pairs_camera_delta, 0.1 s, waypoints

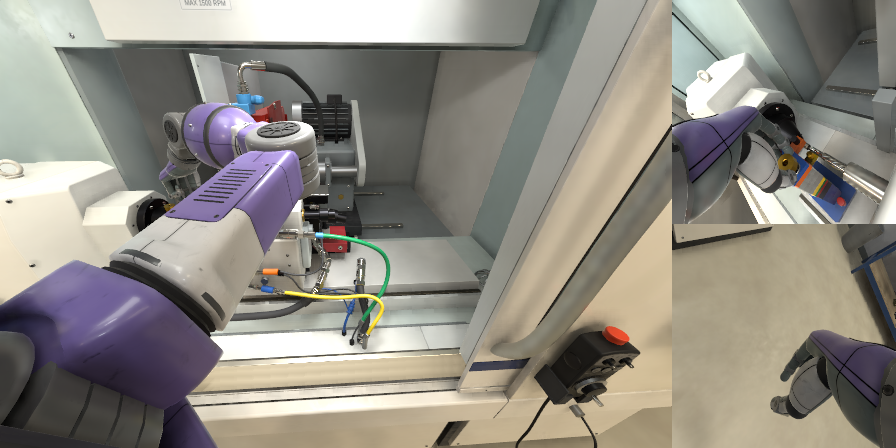R 332 838 198, -32 93 16, 90 25 34, 13, tips 14 27 125, 15 67 125, 6 44 74, -10 40 66. L -393 -56 615, 1 85 52, 91 20 -35, 20, tips 15 -30 124, 24 -64 126, 6 -65 125, -10 -40 61. Base. Head 37 31. Camera 1458, 0 -85 -52

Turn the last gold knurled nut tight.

R: position x=-1 y=+0 z=+1 rotation rx=-0.1 ry=+0.0 rz=+0.1 grip=-1 thumb thumb_x=+0 thumb_y=+1 thumb_z=+0 index index_x=+0 index_y=+0 index_z=+0 middle middle_x=+0 middle_y=+0 middle_z=+0 ring ring_x=+0 ring_y=+0 ring_z=+0 | L: rotation rx=+0.2 ry=+29.2 rz=+18.0 grip=-15 thumb thumb_x=+2 thumb_y=-11 thumb_z=-3 index index_x=-1 index_y=+8 index_z=-2 middle middle_x=+0 middle_y=+5 middle_z=-2 ring ring_x=+0 ring_y=+0 ring_z=-3 | base forward=+0 left=+0 turn_left=-0.1 | head pan=-0.6 tilt=+0.0
